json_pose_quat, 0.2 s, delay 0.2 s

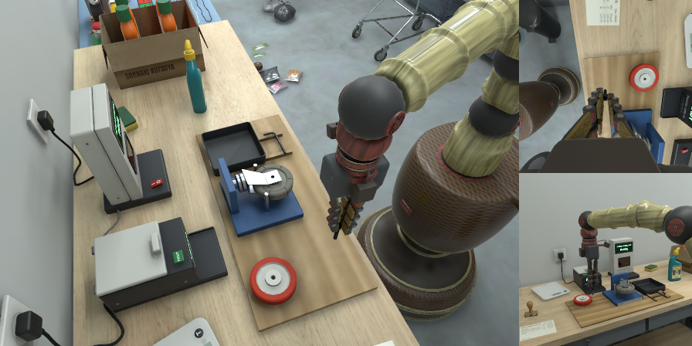R 645 211 175, 0 -1 -100, 100 -5 0, 8. Camera 890 508 754, -19 -61 -77, -94 33 -3
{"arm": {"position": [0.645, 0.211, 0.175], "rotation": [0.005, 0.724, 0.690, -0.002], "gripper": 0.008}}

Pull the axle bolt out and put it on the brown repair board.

{"arm": {"position": [0.636, 0.246, 0.119], "rotation": [0.001, 0.886, 0.463, -0.002], "gripper": 0.000}}
